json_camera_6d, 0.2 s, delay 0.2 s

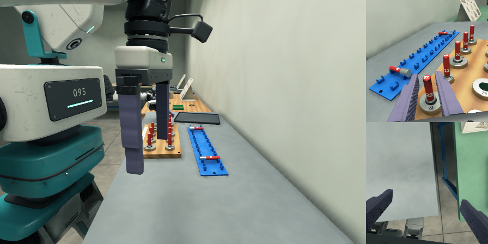R -58 45 338, -2 96 29, -19 28 -94, 128. L -80 -40 1104, 59 52 -61, -78 17 -61, 31. Base. Camera 367, 2 -96 -29
{"right": {"position": [-0.058, 0.045, 0.338], "rotation": [0.981, 0.073, -0.177, -0.191, 0.277, -0.942], "gripper": 0.128}, "left": {"position": [-0.080, -0.040, 1.104], "rotation": [0.213, -0.836, -0.505, -0.778, 0.168, -0.606], "gripper": 0.031}, "base": [0.000, 0.000, 0.000]}

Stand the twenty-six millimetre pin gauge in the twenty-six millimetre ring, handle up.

{"right": {"position": [-0.058, 0.045, 0.338], "rotation": [0.981, 0.073, -0.177, -0.191, 0.277, -0.942], "gripper": 0.128}, "left": {"position": [-0.065, -0.078, 1.089], "rotation": [0.426, -0.699, -0.575, -0.719, 0.125, -0.684], "gripper": 0.031}, "base": [0.000, 0.000, 0.000]}
